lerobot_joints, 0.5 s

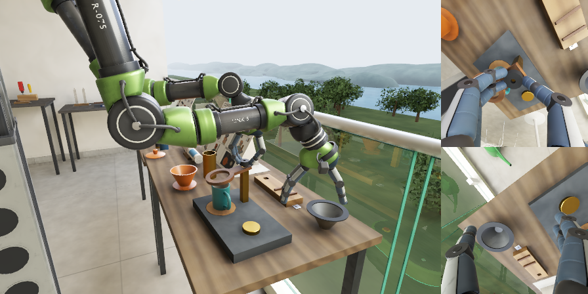R joints 20 4 92 -16 -59 -154, 518 -411 139, 0 1 -100, -74 68 1, 126, tips 0 -75 146, 12 74 146, -12 74 146. L joints -43 23 73 7 -63 167, 495 -174 177, -6 9 -99, 58 -81 -11, 23, tips 0 21 145, 12 -20 147, -12 -20 146. Torso joints 817. Base. Camera -18 -744 471, 56 77 -31, 80 -59 -1
{"right_j1.pos": 20.4, "right_j2.pos": 4.2, "right_j3.pos": 91.5, "right_j4.pos": -16.1, "right_j5.pos": -59.1, "right_j6.pos": -153.9, "right_grip.pos": 100, "right_thumb_x.pos": 0.0, "right_thumb_y.pos": -75.2, "right_thumb_z.pos": 145.7, "right_index_x.pos": 11.5, "right_index_y.pos": 73.9, "right_index_z.pos": 146.2, "right_middle_x.pos": -11.5, "right_middle_y.pos": 73.6, "right_middle_z.pos": 146.3, "left_j1.pos": -42.7, "left_j2.pos": 22.9, "left_j3.pos": 73.4, "left_j4.pos": 7.4, "left_j5.pos": -63.1, "left_j6.pos": 166.7, "left_grip.pos": 18, "left_thumb_x.pos": 0.0, "left_thumb_y.pos": 20.5, "left_thumb_z.pos": 144.9, "left_index_x.pos": 11.5, "left_index_y.pos": -20.0, "left_index_z.pos": 146.7, "left_middle_x.pos": -11.5, "left_middle_y.pos": -19.6, "left_middle_z.pos": 146.2, "t1.pos": 816.6, "forward.pos": 0.0, "left.pos": 0.0, "turn_left.pos": 0.0}

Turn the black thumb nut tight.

{"right_j1.pos": 20.4, "right_j2.pos": 4.2, "right_j3.pos": 91.5, "right_j4.pos": -16.1, "right_j5.pos": -59.1, "right_j6.pos": -153.9, "right_grip.pos": 100, "right_thumb_x.pos": 0.0, "right_thumb_y.pos": -74.5, "right_thumb_z.pos": 145.8, "right_index_x.pos": 11.5, "right_index_y.pos": 74.0, "right_index_z.pos": 146.1, "right_middle_x.pos": -11.5, "right_middle_y.pos": 72.9, "right_middle_z.pos": 146.4, "left_j1.pos": -39.3, "left_j2.pos": 28.5, "left_j3.pos": 64.6, "left_j4.pos": 32.3, "left_j5.pos": -84.5, "left_j6.pos": 103.7, "left_grip.pos": 7, "left_thumb_x.pos": 0.0, "left_thumb_y.pos": 11.5, "left_thumb_z.pos": 142.1, "left_index_x.pos": 11.5, "left_index_y.pos": -11.1, "left_index_z.pos": 144.2, "left_middle_x.pos": -11.5, "left_middle_y.pos": -13.4, "left_middle_z.pos": 144.5, "t1.pos": 816.6, "forward.pos": -0.2, "left.pos": -0.1, "turn_left.pos": 0.0}
